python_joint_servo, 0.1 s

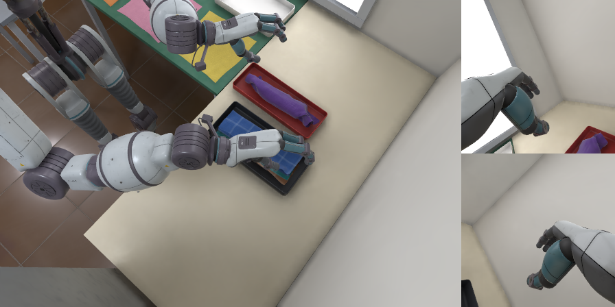R joints 34 11 -35 104 15 -38 1, 736 129 293, 63 32 -71, 51 52 69, 75, tips 21 11 153, 30 106 155, 6 106 155. L joints 0 24 -14 139 -53 -92 67, 487 371 290, 49 47 -73, -34 -67 -66, 75, tips 21 -10 153, 30 -106 155, 6 -106 155. Torso joints 569. Base. Camera 784 -165 1047, -22 27 -94, 78 63 0
right.servo_j([0.585, 0.187, -0.615, 1.816, 0.254, -0.665, 0.024])
right.gripper.move(0.075)
right.move_thumb(0.021, 0.011, 0.153)
right.move_index(0.030, 0.106, 0.155)
right.move_middle(0.006, 0.106, 0.155)
left.servo_j([0.003, 0.425, -0.253, 2.423, -0.918, -1.611, 1.170])
left.gripper.move(0.075)
left.move_thumb(0.021, -0.010, 0.153)
left.move_index(0.030, -0.106, 0.155)
left.move_middle(0.006, -0.106, 0.155)
torso.move(0.569)
base.move(0.000, 0.000, 0.000)

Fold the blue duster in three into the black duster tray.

right.servo_j([0.583, 0.187, -0.614, 1.826, 0.220, -0.674, 0.052])
right.gripper.move(0.092)
right.move_thumb(0.021, 0.001, 0.153)
right.move_index(0.030, 0.115, 0.155)
right.move_middle(0.006, 0.115, 0.155)
left.servo_j([0.004, 0.436, -0.244, 2.424, -0.912, -1.606, 1.166])
left.gripper.move(0.092)
left.move_thumb(0.021, 0.000, 0.153)
left.move_index(0.030, -0.115, 0.155)
left.move_middle(0.006, -0.115, 0.155)
